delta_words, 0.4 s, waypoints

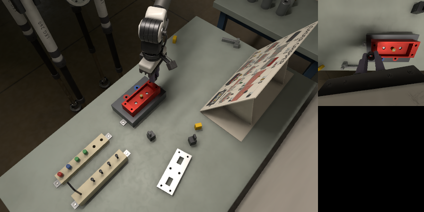R -31 708 538, 0 100 0, -49 0 -87, 20. Base. Camera 823, -1 87 50, 100 2 0

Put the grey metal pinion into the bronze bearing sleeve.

R left 47 up 8 near 54 cw 13 close 20 B500500500
